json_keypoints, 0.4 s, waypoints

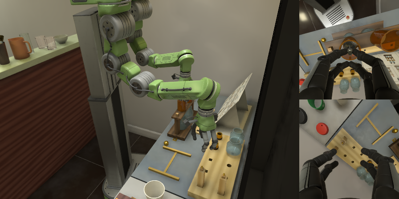R 456 -375 231, 0 0 -100, -47 88 0, 60, tips 18 -38 146, 18 38 146, -18 38 146, -18 -38 146. L 356 25 203, -1 0 -100, 53 85 0, 9, tips 18 15 146, 18 -11 146, -18 -6 145, -18 6 145. Base. Camera 410 -1109 878, -20 84 -51, 98 19 -6
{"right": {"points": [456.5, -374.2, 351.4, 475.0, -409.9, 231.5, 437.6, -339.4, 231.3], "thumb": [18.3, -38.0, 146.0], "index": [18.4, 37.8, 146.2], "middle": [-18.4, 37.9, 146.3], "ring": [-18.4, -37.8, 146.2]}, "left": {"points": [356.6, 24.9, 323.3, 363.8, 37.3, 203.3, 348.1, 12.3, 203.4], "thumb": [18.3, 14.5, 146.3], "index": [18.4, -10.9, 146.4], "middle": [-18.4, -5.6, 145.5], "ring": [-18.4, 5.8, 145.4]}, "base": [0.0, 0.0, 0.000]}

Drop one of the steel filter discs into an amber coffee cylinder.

{"right": {"points": [456.7, -374.1, 351.3, 475.3, -410.1, 231.4, 437.6, -339.2, 231.2], "thumb": [18.7, -37.7, 146.0], "index": [18.4, 38.6, 146.2], "middle": [-18.4, 38.2, 146.3], "ring": [-18.4, -37.9, 146.2]}, "left": {"points": [356.8, 25.0, 323.9, 365.5, 39.5, 203.9, 347.1, 10.2, 204.0], "thumb": [18.3, 17.2, 146.8], "index": [18.4, -14.0, 146.0], "middle": [-18.4, -8.8, 145.2], "ring": [-18.4, 9.0, 145.2]}, "base": [0.1, 0.0, 0.000]}
